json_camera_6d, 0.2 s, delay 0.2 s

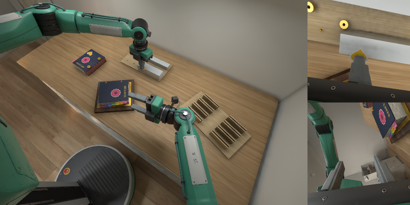R -81 -4 566, -89 -32 31, 4 64 77, 60. L -65 -197 793, -2 55 84, 83 48 -29, 0. Base. Camera 659, -3 -49 -87
{"right": {"position": [-0.081, -0.004, 0.566], "rotation": [0.447, -0.700, 0.557, 0.040, 0.638, 0.769], "gripper": 0.060}, "left": {"position": [-0.065, -0.197, 0.793], "rotation": [0.557, -0.687, 0.466, 0.830, 0.475, -0.291], "gripper": 0.000}, "base": [0.000, 0.000, 0.000]}

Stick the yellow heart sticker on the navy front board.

{"right": {"position": [-0.081, -0.004, 0.566], "rotation": [0.447, -0.700, 0.556, 0.041, 0.637, 0.769], "gripper": 0.060}, "left": {"position": [-0.068, -0.199, 0.783], "rotation": [0.558, -0.688, 0.464, 0.830, 0.474, -0.295], "gripper": 0.045}, "base": [0.000, 0.000, 0.001]}
